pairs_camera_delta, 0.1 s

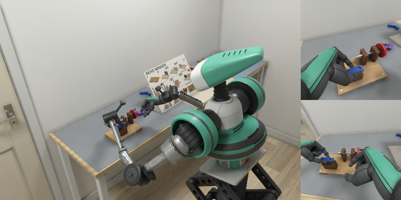R -40 80 1554, -52 85 4, -56 -38 73, 11, tips 16 29 125, 15 66 126, 7 44 75, -10 40 66, -21 39 59. L -175 141 1542, 45 52 73, 69 32 -65, 7, tips 16 -30 124, 16 -59 126, 7 -44 67, -10 -42 59, -21 -40 54. Base. Camera 1773, -6 -87 -50

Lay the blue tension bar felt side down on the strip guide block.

R: position x=+0 y=+0 z=+0 thumb thumb_x=+0 thumb_y=+0 thumb_z=+0 index index_x=+0 index_y=+0 index_z=+0 middle middle_x=+0 middle_y=+0 middle_z=+0 ring ring_x=+0 ring_y=+0 ring_z=+0 little little_x=+0 little_y=+0 little_z=+0 | L: position x=+0 y=+3 z=+2 grip=-7 thumb thumb_x=+0 thumb_y=-5 thumb_z=-1 index index_x=+1 index_y=+5 index_z=-2 middle middle_x=+0 middle_y=+0 middle_z=+0 ring ring_x=+0 ring_y=+0 ring_z=+0 little little_x=+0 little_y=+0 little_z=+0 | base forward=+0 left=+0 turn_left=+0.0
